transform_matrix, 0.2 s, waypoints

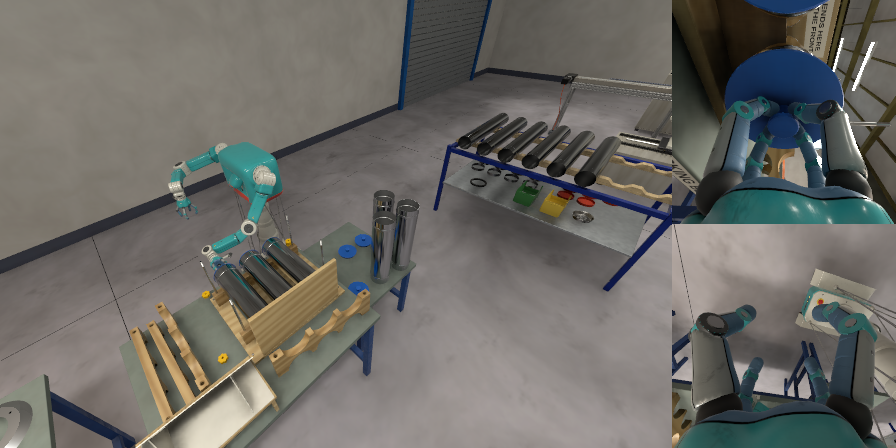R 452 -139 345, 0 0 -100, -87 49 0, 79, tips 0 -46 123, 47 0 123, 0 46 123, -47 0 123. L 498 433 254, 3 100 -2, -72 3 69, 19, tips 0 15 121, 16 0 121, 0 -17 122, -16 0 121. Base. Camera 709 1683 1464, -50 -58 -64, -73 68 -4
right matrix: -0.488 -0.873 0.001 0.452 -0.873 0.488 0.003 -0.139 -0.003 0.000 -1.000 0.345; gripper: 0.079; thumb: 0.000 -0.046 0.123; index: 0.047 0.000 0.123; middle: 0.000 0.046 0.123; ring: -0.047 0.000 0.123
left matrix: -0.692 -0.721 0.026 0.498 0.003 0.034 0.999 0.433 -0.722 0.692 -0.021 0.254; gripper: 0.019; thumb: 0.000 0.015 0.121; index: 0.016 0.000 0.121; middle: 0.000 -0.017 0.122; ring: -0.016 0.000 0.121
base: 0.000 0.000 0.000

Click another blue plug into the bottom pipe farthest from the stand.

right matrix: -0.487 -0.873 0.003 0.452 -0.873 0.487 0.001 -0.137 -0.002 -0.002 -1.000 0.345; thumb: 0.000 -0.047 0.123
left matrix: -0.690 -0.723 0.017 0.497 0.009 0.015 1.000 0.442 -0.723 0.690 -0.004 0.254; gripper: 0.005; thumb: 0.000 0.008 0.117; index: 0.006 0.000 0.115; middle: 0.000 -0.006 0.116; ring: -0.006 0.000 0.115
base: 0.000 0.000 0.001
